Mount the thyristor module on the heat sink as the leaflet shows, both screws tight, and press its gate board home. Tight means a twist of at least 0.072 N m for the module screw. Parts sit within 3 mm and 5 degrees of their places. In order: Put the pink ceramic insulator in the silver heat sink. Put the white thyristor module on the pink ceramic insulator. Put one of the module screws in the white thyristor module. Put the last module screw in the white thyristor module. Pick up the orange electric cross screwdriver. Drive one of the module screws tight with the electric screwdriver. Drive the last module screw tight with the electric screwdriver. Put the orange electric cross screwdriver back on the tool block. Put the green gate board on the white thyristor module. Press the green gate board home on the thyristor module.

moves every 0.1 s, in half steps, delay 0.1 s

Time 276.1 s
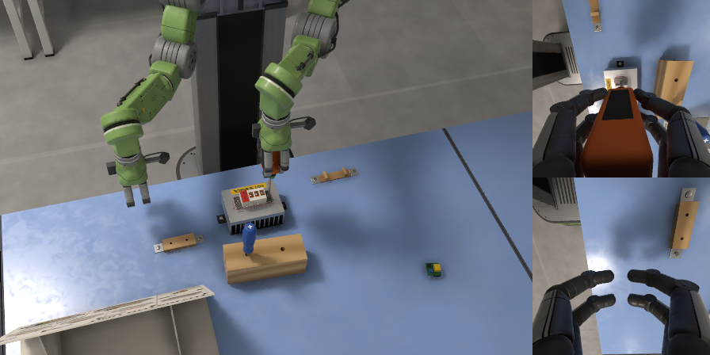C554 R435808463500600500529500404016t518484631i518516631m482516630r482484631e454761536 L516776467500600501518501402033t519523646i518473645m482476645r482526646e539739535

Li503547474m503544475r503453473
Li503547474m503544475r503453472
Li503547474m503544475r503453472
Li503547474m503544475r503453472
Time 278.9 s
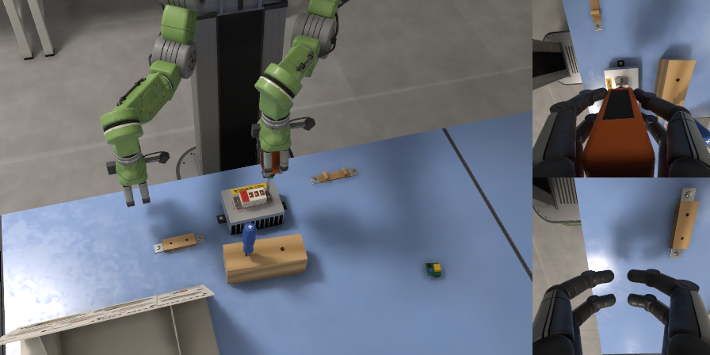C554 R435808463500600500529500404016t518484631i518516631m482516630r482484631e454761536 L516777467499600501518501402033t519523646i518473645m482476645r482526646e539739536

Li503547474m503544475r503453472
Li503547474m503544475r503453472
Li503547474m503544475r503453472
L503508503i503547474m503544475r503453472
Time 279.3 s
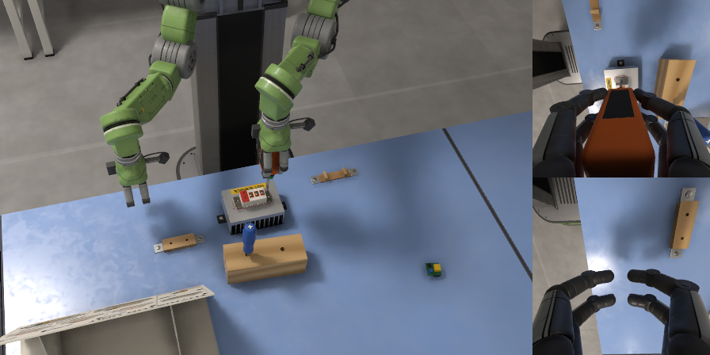C554 R434808463500600500529500404016t518484631i518516631m482516630r482484631e454761536 L515778467499600502518502402033t519523646i518473646m482476645r482526646e539739536

Li503547474m503544475r503453472
L503506503i503547474m503544475r503453472
Li503547474m503544475r503453472
L503508503i503547474m503544475r503453472
Li503547474m503544475r503453472
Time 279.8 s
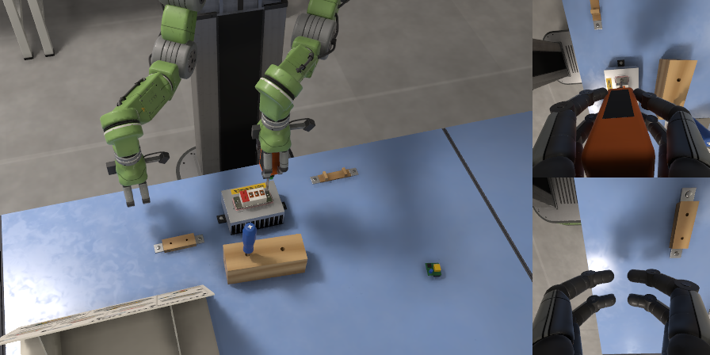C554 R434808463500600500529500404016t518484631i518516631m482516630r482484631e454761536 L515778467499600501519502402033t519523646i518473646m482476645r482526646e539740536

Li503547474m503544475r503453472
Li503547474m503544475r503453472
Li503547474m503544476r503453472
Li503547474m503544476r503453472
Li503547474m503544476r503453472
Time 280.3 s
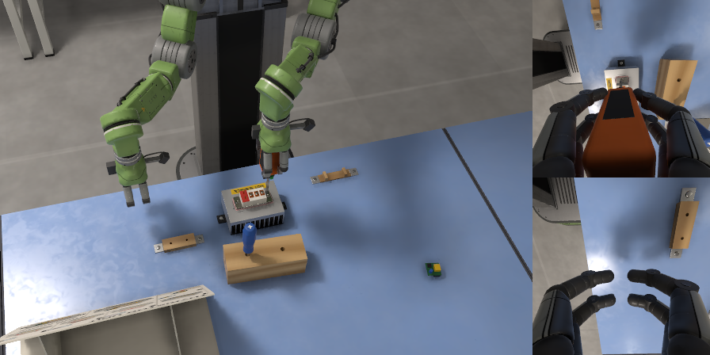C554 R435808463500600500529500404016t518484631i518516631m482516630r482484631e454761536 L516778467499600502519502402033t519523646i518473645m482476645r482526646e539740535

Li503547474m503543476r503453472
Li503547474m503543476r503453471
Li503548474m503544476r503453472
Li503548474m503543476r503453472
